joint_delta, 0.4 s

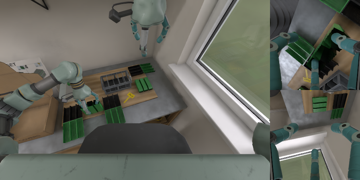R joints 129 18 -95 103 148 -112 135, 445 -41 488, 28 -8 -96, 93 -24 29, 75, tips 0 -46 147, 39 22 147, -39 23 147. L joints 51 53 -58 112 134 -130 0, 364 275 136, -31 -10 -95, 17 97 -16, 75, tips 0 46 147, 40 -23 147, -39 -23 147. Torso joints 472. Base. Head 0 54. Camera 99 2 678, 58 0 -81, 0 -100 0

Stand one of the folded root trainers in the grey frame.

R500500500501500500501501t500500500i500500500m500500500 L498500503492498500494483t500489500i491505500m509505500 B500500500 E500500
